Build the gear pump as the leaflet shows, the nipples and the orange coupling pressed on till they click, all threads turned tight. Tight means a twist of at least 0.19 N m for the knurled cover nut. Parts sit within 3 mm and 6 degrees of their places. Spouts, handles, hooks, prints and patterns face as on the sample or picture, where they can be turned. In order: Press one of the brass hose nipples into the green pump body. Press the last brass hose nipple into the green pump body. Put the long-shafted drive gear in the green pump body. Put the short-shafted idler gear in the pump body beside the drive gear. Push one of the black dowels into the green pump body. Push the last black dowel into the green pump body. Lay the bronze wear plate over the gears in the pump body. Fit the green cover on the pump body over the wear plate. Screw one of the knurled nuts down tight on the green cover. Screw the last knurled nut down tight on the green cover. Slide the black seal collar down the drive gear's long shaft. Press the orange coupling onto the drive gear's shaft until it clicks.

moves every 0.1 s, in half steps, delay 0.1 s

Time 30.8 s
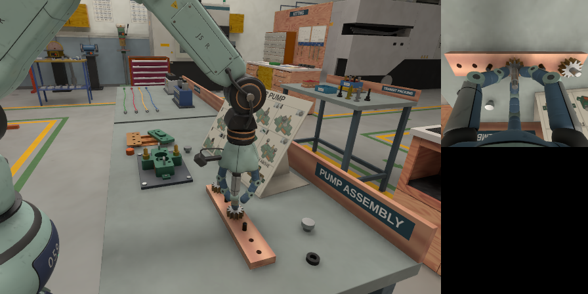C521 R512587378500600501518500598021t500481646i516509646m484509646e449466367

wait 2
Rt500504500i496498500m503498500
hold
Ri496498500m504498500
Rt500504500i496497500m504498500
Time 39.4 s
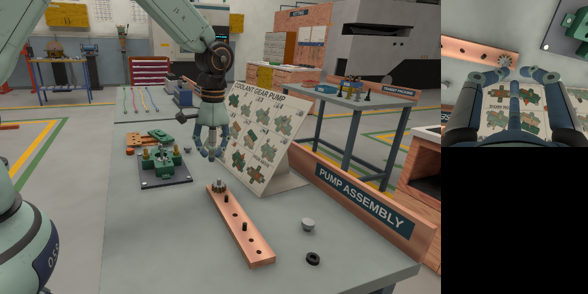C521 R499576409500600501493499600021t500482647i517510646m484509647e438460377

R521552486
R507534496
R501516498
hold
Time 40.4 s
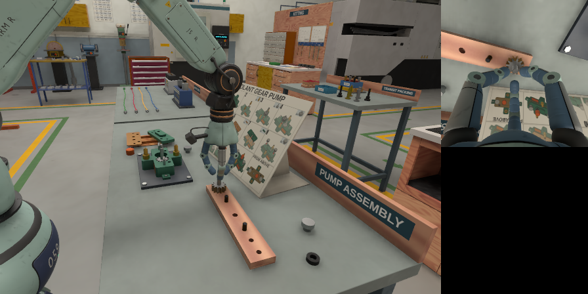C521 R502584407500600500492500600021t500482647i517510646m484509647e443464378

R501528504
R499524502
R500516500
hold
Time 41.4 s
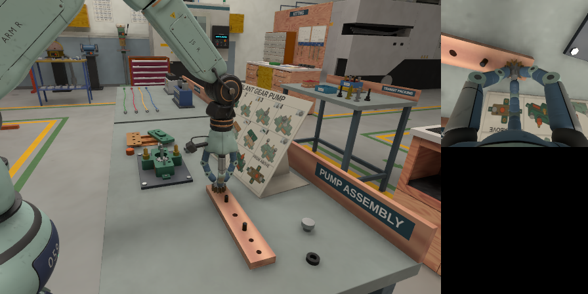C521 R502590407500600500492500600016t500485647i514509647m486508647e446467380

Rt500506500i496497500m505497500
Rt500500499i496497500m505498500
Rt500499499i496497500m505497500
Rt500503499i499499499m502499499
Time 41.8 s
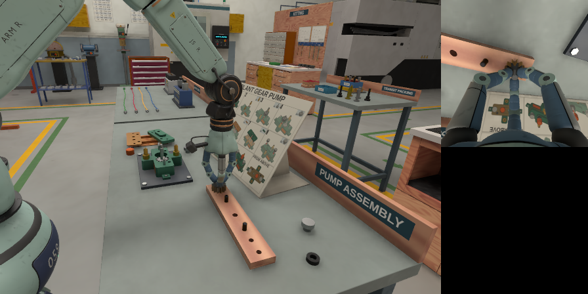C521 R502590407500600500492500600009t500486647i512506647m490505648e446467380

Rt500508497i494497496m506497496
Rt500512495i489494493m511494492
Rt500513494i486492492m514492491
hold
hold
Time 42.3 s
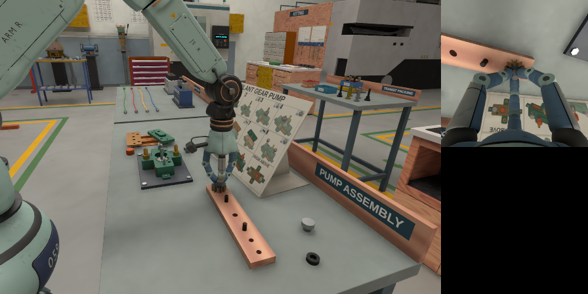C521 R502590407500600500492500600006t500489646i511507646m491505646e446467380

R500486500
R500470500i487491492
R497444503
R491422508
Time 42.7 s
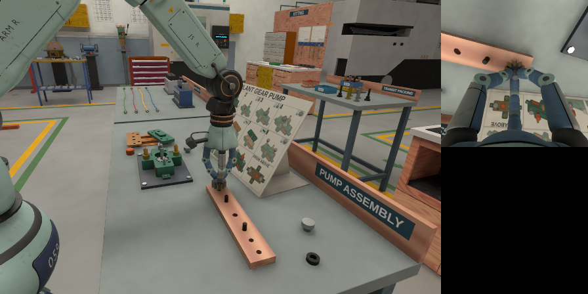C521 R502583407500600500492500600006t500489647i511507646m492505646e442464379

R475414520500504500500
R455418537500506500500
R437444554500510500500
R426472565500512500500
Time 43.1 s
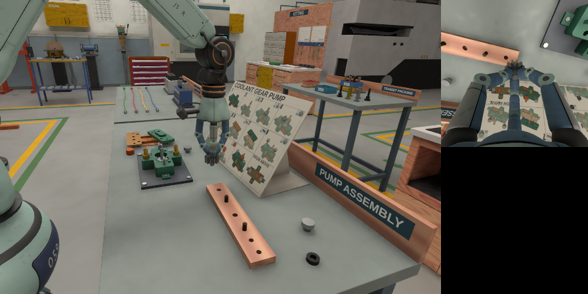C521 R493567415501600500496500600006t500489647i511507646m492505646e431456377

R420490570499512502500
R418496571499512502500
R418500571500512500500
R418500571502512501500
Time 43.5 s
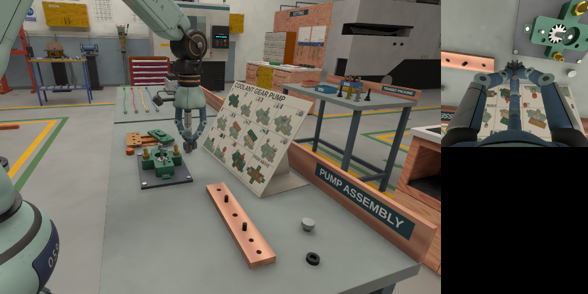C521 R475566430501600499506500600006t500489647i511507646m492505646e424453381

R422498570502512501500
R421500568502512501500
R421510568499510502500
R429524562499510502500
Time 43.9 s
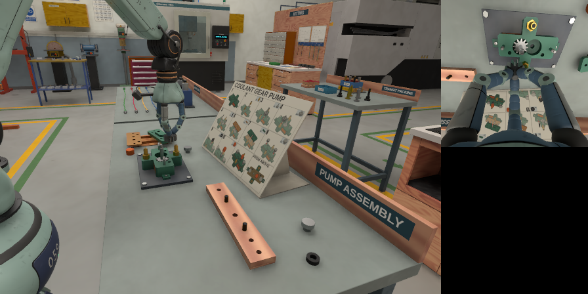C521 R460566444501600500513500599006t500489647i511507646m492505646e420453385

R454548542
R480566519502504501500
R494560506
R499536502
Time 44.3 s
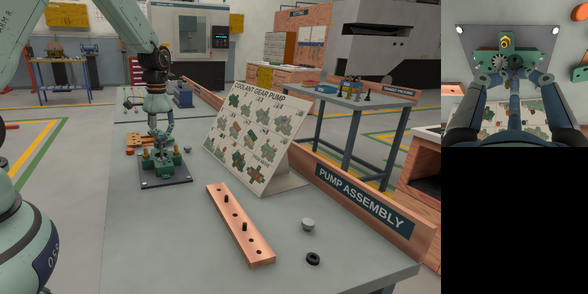C521 R452579452500600500518500598006t500489647i511507646m492505646e421458395

R501516498
Ri487490491m512491492
hold
hold
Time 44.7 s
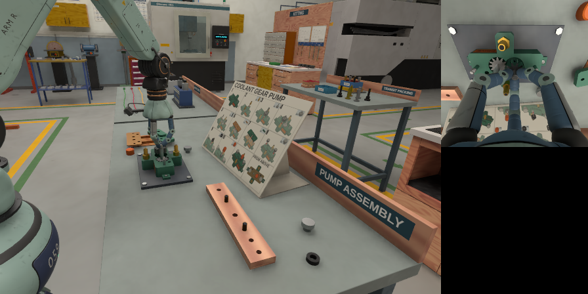C521 R452581452500600500518500598006t500489647i511506646m491505646e422459395

hold
R500500500
R501502498499504502500
R501504498499506504500
R502506499499506504500
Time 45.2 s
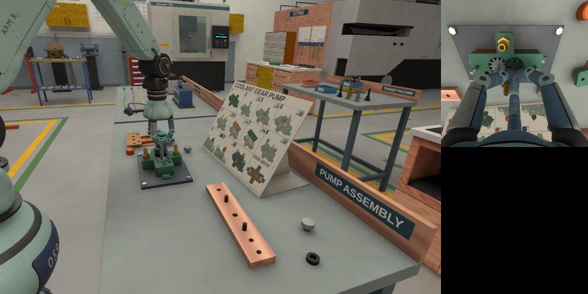C521 R452581451499600500520500598006t500489647i511506646m491505646e422459396

R502506499499506502500
R500508500
R500508500
R500510500
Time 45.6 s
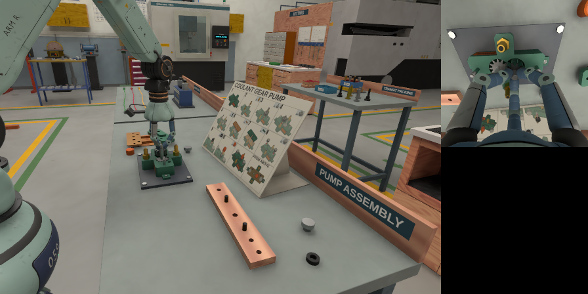C521 R452583451498600500523501597006t500489647i511506646m491505646e423460396

R500510500
R500510500
R500510500
R500510500
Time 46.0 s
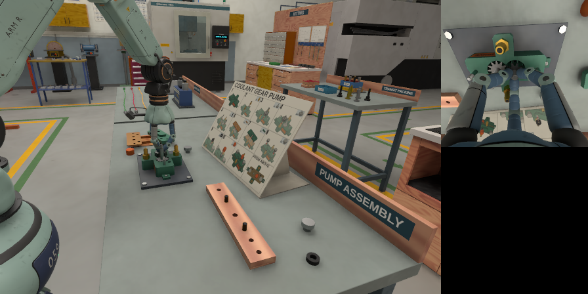C521 R452585451498600499523501597006t500489647i511506646m491505646e424461398

R500508500
R500508500
R500508500
hold
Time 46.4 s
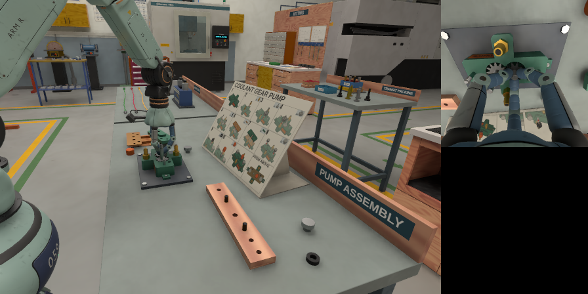C521 R452587451498600500523501597006t500489647i511506646m491505646e424462399

hold
Rt500508496i490493494m509493494
R500498500t500503499i497497498m503498498
Rt500499500i501500500m499501500
Rt500497500i503502500m497502500
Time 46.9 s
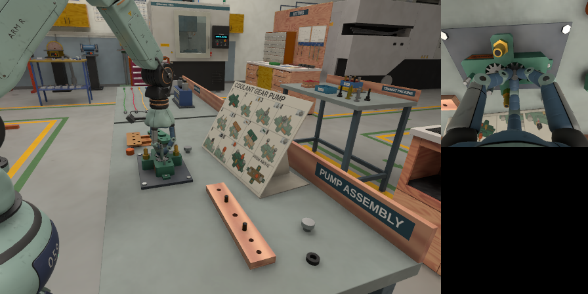C521 R452588451498600500523501597008t500488647i511507646m491505647e424462399

Rt500495500i504502500m496502500
Rt500494500i505503500m494503500
Rt500496500i503501500
R500498500i501500500m497502500
